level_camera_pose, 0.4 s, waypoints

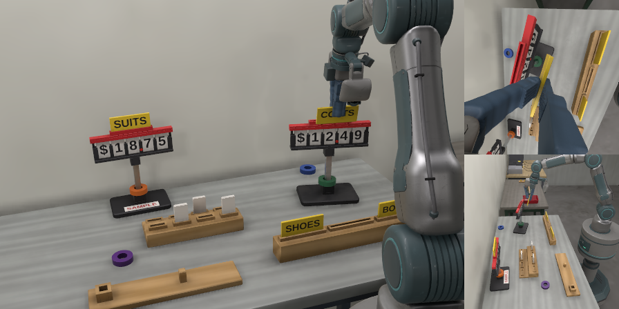R 262 451 1284, -2 98 21, 10 21 -97, 5. Base. Camera 747, -1 40 92, 100 4 0
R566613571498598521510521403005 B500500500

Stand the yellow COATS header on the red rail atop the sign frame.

R565607586500600502505502400000
